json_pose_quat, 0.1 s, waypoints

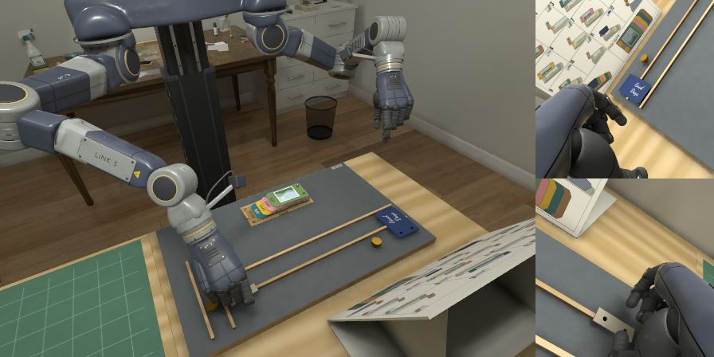R 614 -125 45, -1 16 -99, 100 5 0, 16, tips 17 25 106, 17 69 108, 6 44 74, -10 40 66, -22 39 60. L 445 342 163, 0 0 -100, -90 43 0, 35, tips 15 -12 124, 15 -81 125, 6 -43 74, -10 -40 66, -22 -39 59. Base. Camera 955 -198 571, -73 31 -61, 44 90 -6
{"right": {"position": [0.614, -0.125, 0.045], "rotation": [0.059, -0.685, -0.723, -0.057], "gripper": 0.016, "thumb": [0.017, 0.025, 0.106], "index": [0.017, 0.069, 0.108], "middle": [0.006, 0.044, 0.074], "ring": [-0.010, 0.040, 0.066], "little": [-0.022, 0.039, 0.060]}, "left": {"position": [0.445, 0.342, 0.163], "rotation": [0.000, -0.535, 0.845, 0.000], "gripper": 0.035, "thumb": [0.015, -0.012, 0.124], "index": [0.015, -0.081, 0.125], "middle": [0.006, -0.043, 0.074], "ring": [-0.010, -0.040, 0.066], "little": [-0.022, -0.039, 0.059]}, "base": [0.000, 0.000, 0.000]}

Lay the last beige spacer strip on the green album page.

{"right": {"position": [0.614, -0.122, 0.026], "rotation": [0.058, -0.686, -0.723, -0.054], "thumb": [0.017, 0.024, 0.106], "index": [0.016, 0.069, 0.107], "middle": [0.006, 0.044, 0.075], "ring": [-0.010, 0.040, 0.065], "little": [-0.021, 0.039, 0.060]}, "left": {"position": [0.445, 0.343, 0.163], "rotation": [-0.004, -0.540, 0.842, -0.001], "gripper": 0.036, "index": [0.015, -0.082, 0.125], "ring": [-0.010, -0.041, 0.065], "little": [-0.021, -0.039, 0.059]}}
